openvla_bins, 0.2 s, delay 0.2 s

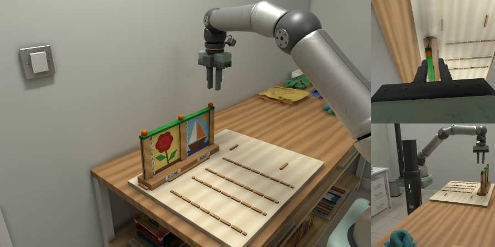R 101 -134 1073, 2 92 40, 73 26 -63, 24. Base. Camera 593, -2 -92 -40

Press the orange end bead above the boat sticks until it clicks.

138 124 116 128 128 128 207 128 128 128
